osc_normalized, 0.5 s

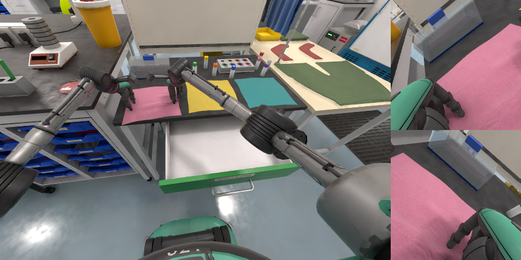R 692 17 835, 0 5 -100, 99 14 1, 33, tips 15 22 124, 21 52 125, 4 88 125, -13 55 122, -28 55 109. L 683 214 835, 2 -5 -100, -100 1 -2, 48, tips 15 -6 124, 21 -54 126, 4 -84 125, -12 -55 122, -28 -90 109. Base. Head -8 42. Camera 152 -12 1250, 61 -10 -78, -14 -99 2

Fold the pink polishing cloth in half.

[0.000, 0.000, 0.000, 0.000, 0.000, 0.000, 0.56, 0.000, 0.050, -0.003, -0.002, -0.011, -0.002, -0.002, -0.031, -0.004, -0.001, -0.006, 0.001, 0.001, -0.001, 0.001, -0.002, 0.000, 0.006, 0.000, 0.000, 0.000, 0.34, 0.006, -0.070, -0.001, -0.003, 0.035, -0.011, 0.001, 0.014, -0.002, -0.001, -0.054, 0.001, 0.000, 0.000, 0.000, 0.000, 0.000, 0.000, 0.000, 0.000]
